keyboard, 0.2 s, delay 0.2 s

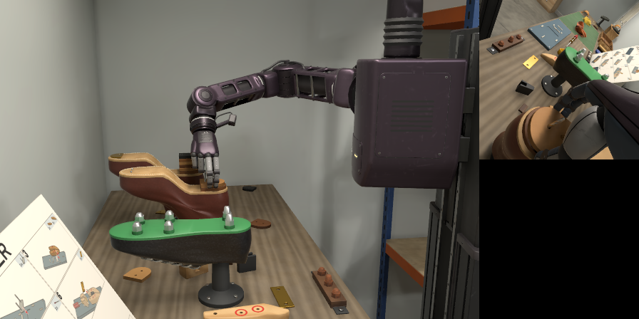R -69 285 1045, 0 100 0, 14 0 -99, 52, tips 13 6 104, 20 70 105, 6 70 105, -9 36 47, -18 36 43. Base. Camera 456, 0 22 98, 100 1 0

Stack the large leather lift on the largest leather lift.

> z13 thumb 0 -2 0 index 0 3 0 middle 0 2 0 ring 0 -1 3 little 0 -2 4
